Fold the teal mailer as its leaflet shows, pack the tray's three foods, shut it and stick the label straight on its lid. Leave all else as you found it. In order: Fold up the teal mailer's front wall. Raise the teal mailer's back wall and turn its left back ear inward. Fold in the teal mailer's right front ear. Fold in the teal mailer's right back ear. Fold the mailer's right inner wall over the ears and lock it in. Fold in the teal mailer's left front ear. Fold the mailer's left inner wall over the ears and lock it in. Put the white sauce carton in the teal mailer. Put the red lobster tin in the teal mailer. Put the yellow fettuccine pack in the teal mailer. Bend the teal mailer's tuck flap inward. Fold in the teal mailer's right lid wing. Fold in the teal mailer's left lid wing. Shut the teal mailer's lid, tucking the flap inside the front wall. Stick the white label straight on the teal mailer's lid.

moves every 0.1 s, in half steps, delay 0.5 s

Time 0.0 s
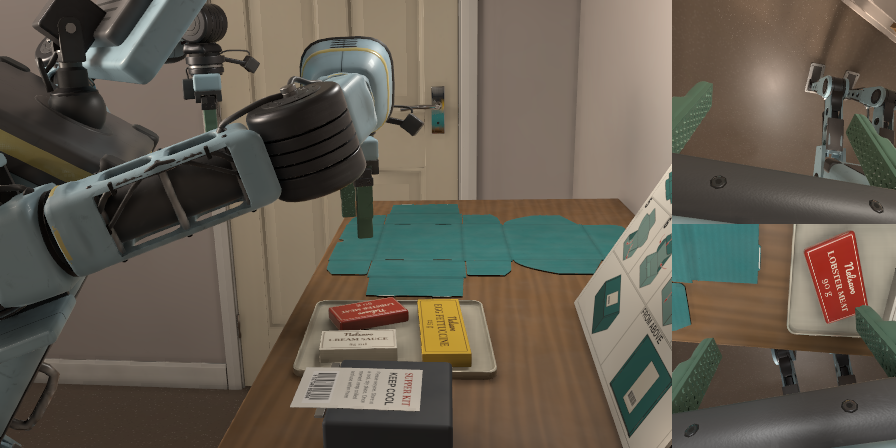C515 R501568494500600500518500402110e489524418 L437547572500600500518500402110e366505599

hold
R500494500 L500494500
R500480500e502500503 L500482500e499488503
R500464500e500492504 L497466499e500474504
R500452500e499480505 L498452501e499462503
R499448498499500498500e496472505 L500448500499500498500e499456498
R500450500e496468505 L500450500e497456499
R500454500e495464503 L500456500502500499500e499454498
R500458500e494464501 L500458500e500456500
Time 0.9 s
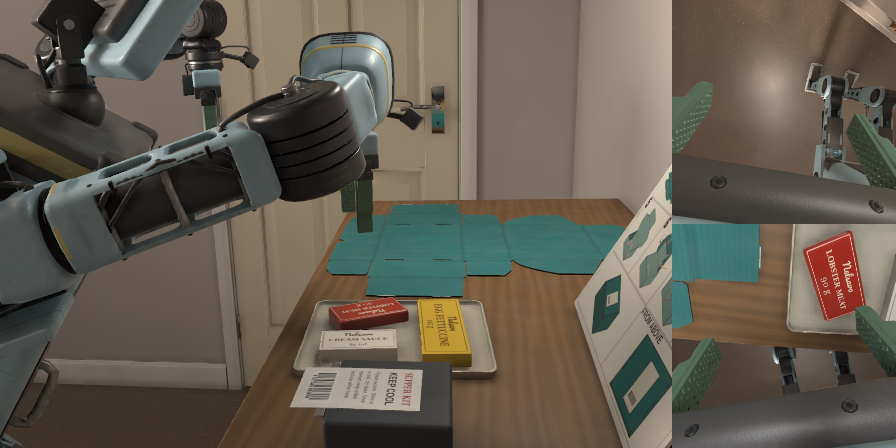C515 R501564494500600500518500402110e489524418 L437544572500600500518500402110e366504599

R500460500e494466501 L500460500e500456500
R500462500e492466502 L500460500e500454500
R500470500e494470501 L502468499498500501500e501454502
R501486502501500502500e496484500 L503484501e505468504
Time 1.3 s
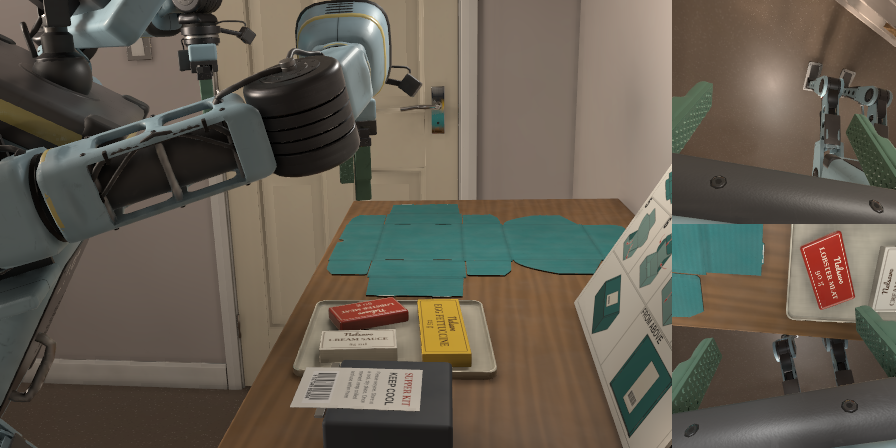C515 R501553494500600500518500402110e488518420 L436533572501600499518499402110e366495599

R501502502 L503498501e504488502
L501504502501500502500e503500501
L500500500
hold
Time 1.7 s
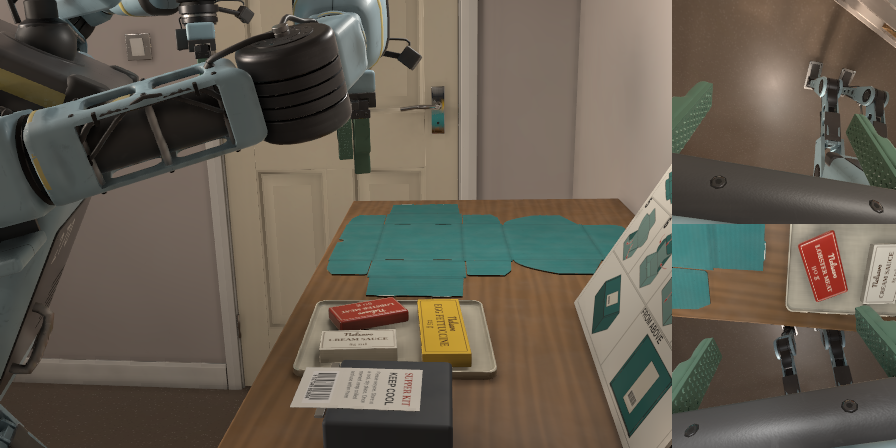C515 R500544494500600500518500402110e487510420 L436524572501600500518500402110e366485599

hold
hold
B501503499
B501506498
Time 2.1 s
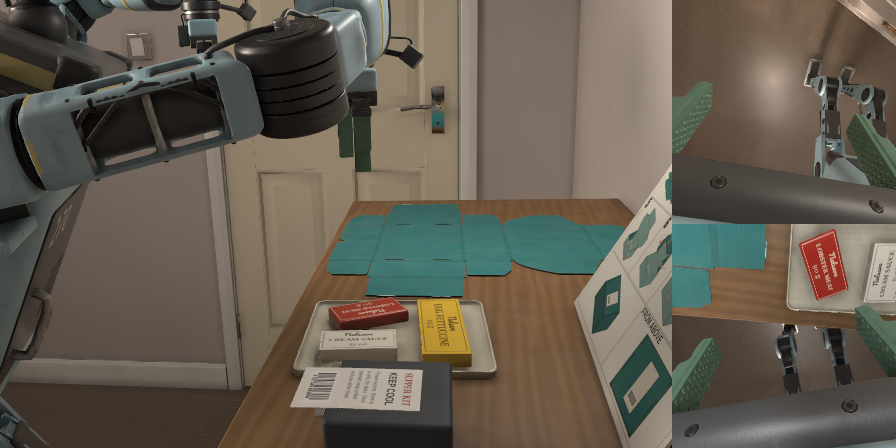C515 R501544494499600500518500402110e486509420 L437524572499600500518500402110e366481600

B502508497
B502511496
B503514494
B503517493
B504519492
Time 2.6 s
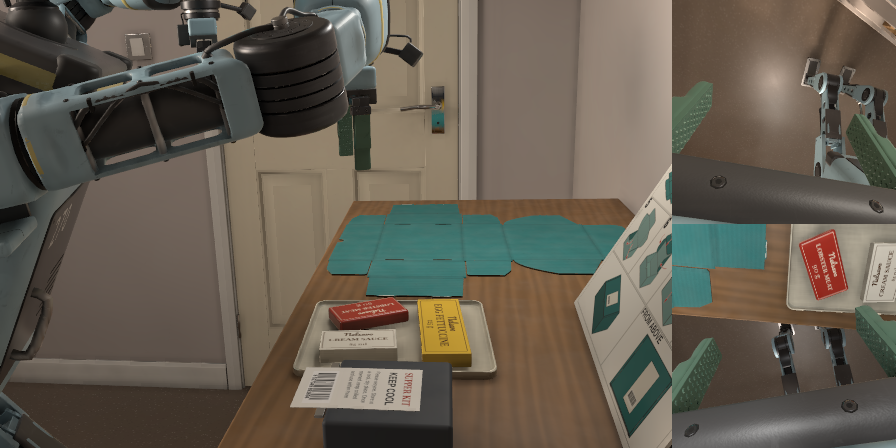C515 R501544494500600500518500402110e486509421 L437523572500600500518500402110e367481600

B505522492
B505524491
B505526490
B506528489
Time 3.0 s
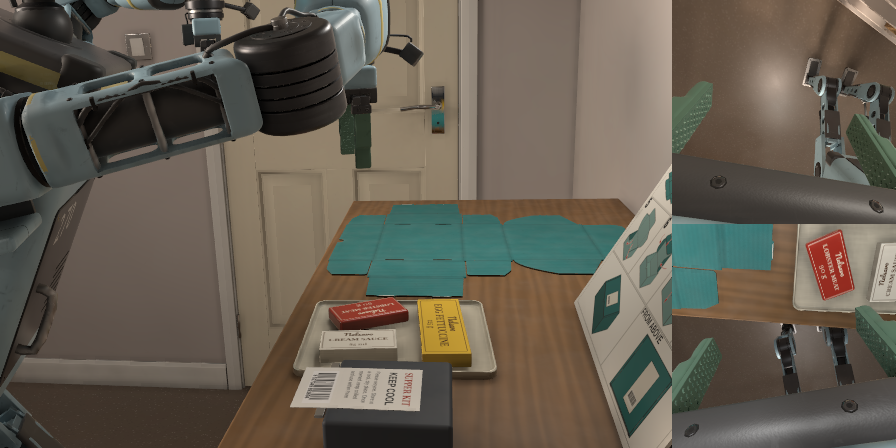C515 R501544497500600500517500401110e486509424 L439523576500600500517500401110e368481605

B507530488
B507532487
B507534487
B507535486
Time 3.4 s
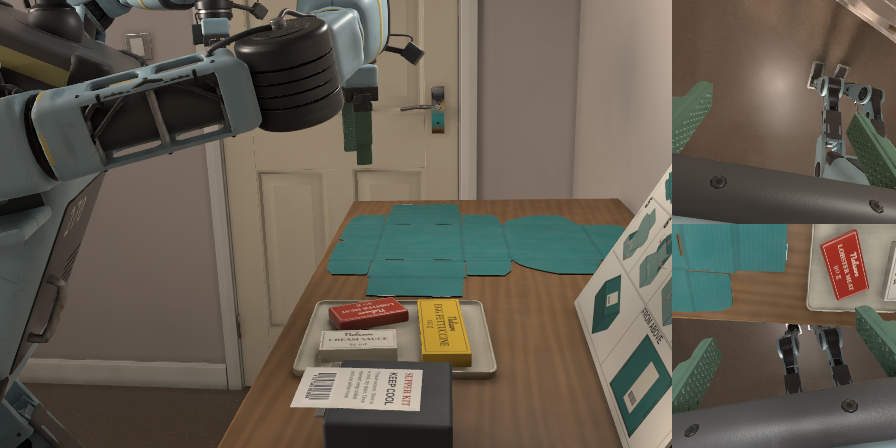C515 R502544504500600500514500401110e485509431 L442523584500600500515500401110e372481615

B508536486
B508538485
B508539485
B508539485
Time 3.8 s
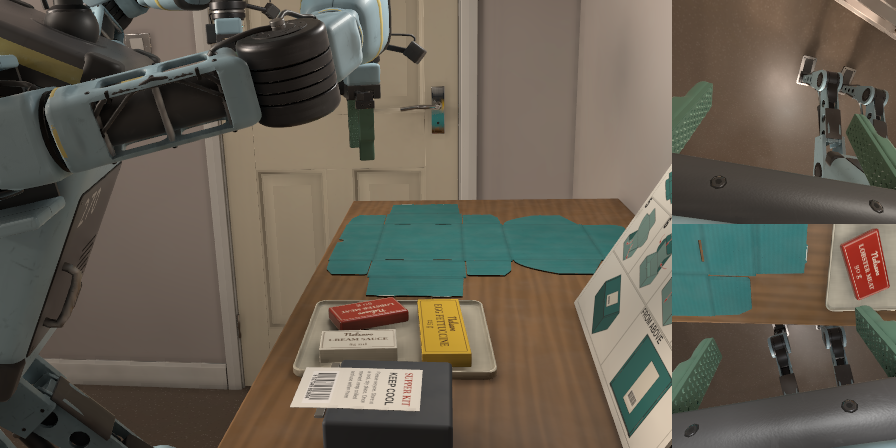C515 R504544512500600500510500401110e484509440 L447523595500600500511500401110e378481628

B509539485
B509540484
B509540484
B508540484
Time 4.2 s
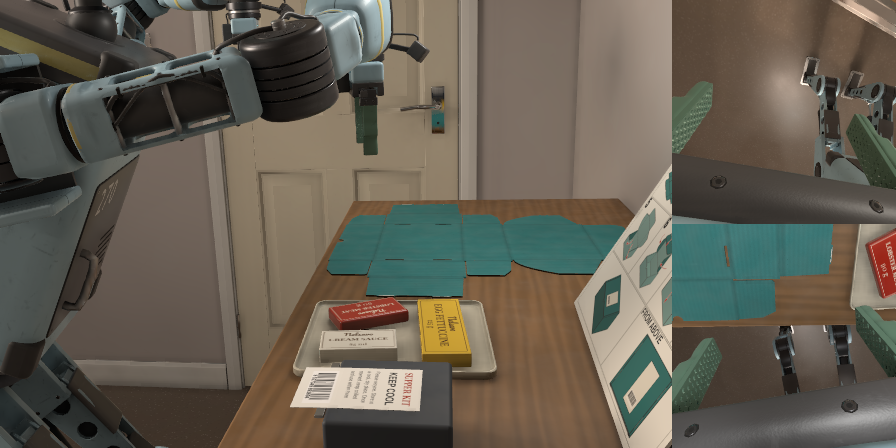C515 R507544523500600500506500400110e484509452 L453523608500600500507500400110e386481644

B508540485
B508539485
B508538485
B508537485
